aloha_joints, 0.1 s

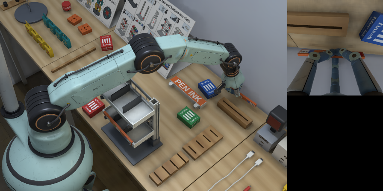R joints 20 59 52 2 46 -81, 693 -256 909, 28 -11 -95, 49 87 4, 3, tips 0 -7 146, 6 2 146, -13 8 147. Torso joints 298. Base. Camera -186 -728 2062, 39 48 -79, 77 -64 -1
[0.342, 1.025, 0.911, 0.028, 0.796, -1.406, 0.02, 0.000, -0.007, 0.146, 0.006, 0.002, 0.146, -0.013, 0.008, 0.147, 0.298, 0.000, 0.000, 0.000]

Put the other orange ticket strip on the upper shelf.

[0.343, 0.998, 0.956, 0.032, 0.759, -1.409, 0.06, 0.000, 0.009, 0.136, -0.014, -0.008, 0.131, 0.010, -0.006, 0.132, 0.298, 0.000, 0.000, 0.000]
